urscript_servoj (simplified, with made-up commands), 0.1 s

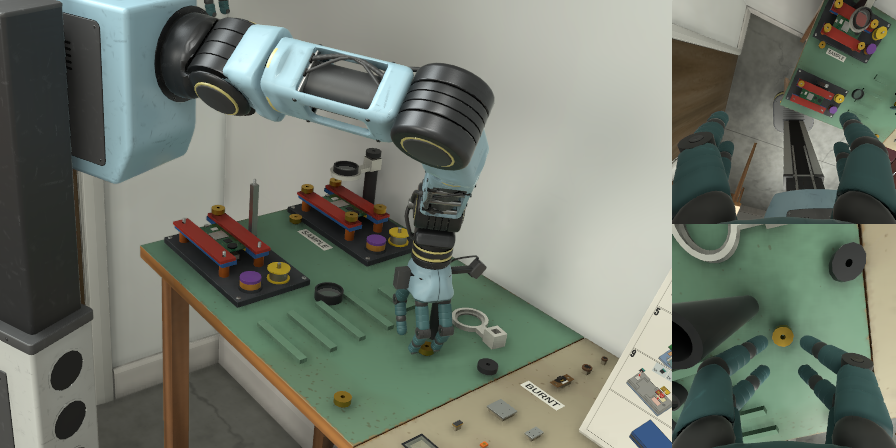R joints 39 97 -83 115 -106 48 -23, 286 -444 39, 0 1 -100, -67 -74 -1, 33, tips 19 -24 132, 19 25 131, -19 24 131, -19 -24 131. L joints 128 36 -97 104 -57 97 -22, 397 106 438, 0 0 -100, 0 -100 0, 112, tips 19 66 131, 19 -66 131, -19 -66 131, -19 66 131. Torso joints 755. Base. Camera -736 -825 759, 79 42 -45, 50 -86 8
right: servoj([0.6849, 1.6846, -1.4544, 1.9989, -1.8487, 0.8364, -0.4097])
right: rq_move(181)
right: set_thumb([0.019, -0.024, 0.132])
right: set_index([0.019, 0.025, 0.131])
right: set_middle([-0.019, 0.024, 0.131])
right: set_ring([-0.019, -0.024, 0.131])
left: servoj([2.2261, 0.6353, -1.7009, 1.8172, -0.9975, 1.6991, -0.3851])
left: rq_move(0)
left: set_thumb([0.019, 0.066, 0.131])
left: set_index([0.019, -0.066, 0.131])
left: set_middle([-0.019, -0.066, 0.131])
left: set_ring([-0.019, 0.066, 0.131])
set_torso([0.755])
set_base([0.000, 0.000, 0.0000])

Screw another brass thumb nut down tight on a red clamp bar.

right: servoj([0.6776, 1.6658, -1.4610, 1.9819, -1.8606, 0.8253, -0.4022])
set_base([0.000, 0.000, 0.0002])
